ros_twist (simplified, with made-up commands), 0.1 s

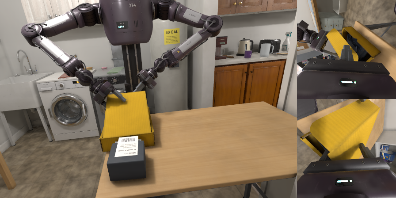R 379 -97 125, 17 68 -72, 30 66 69, 83. L 282 -4 154, 32 -75 -59, -12 58 -81, 0. Base. Camera 1169 -1 436, -93 7 -35, 10 99 -8

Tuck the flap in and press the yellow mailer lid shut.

right_twist: {linear: {x: 0.000, y: 0.000, z: 0.000}, angular: {x: 0.00, y: 0.00, z: 0.00}}
right_gripper: {position: 0.083}
left_twist: {linear: {x: 0.010, y: 0.004, z: -0.019}, angular: {x: 0.08, y: -0.38, z: -0.26}}
left_gripper: {position: 0.000}
cmd_vel: {linear: {x: 0.000, y: 0.000}, angular: {z: 0.00}}
